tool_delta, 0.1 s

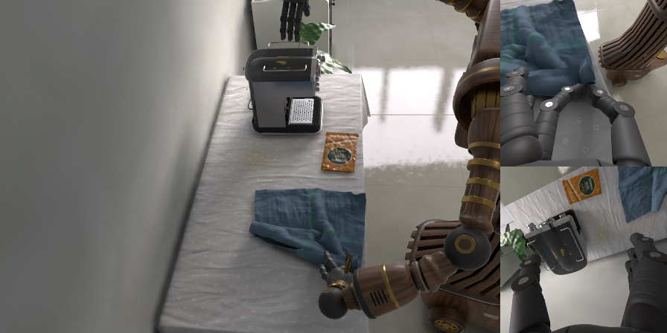R 59 771 1357, 0 100 0, -42 0 -91, 126, tips 0 -75 145, 23 74 147, 0 74 147, -23 74 147. L 145 1253 756, 31 60 74, 89 10 -45, 0, tips 0 11 146, 23 -83 143, 0 -7 149, -23 -83 142. Camera 1290, -9 71 70, 99 12 0

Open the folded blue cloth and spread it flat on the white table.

R500500500 L497499497500500500518t500510499i500483488m500488498r500484489
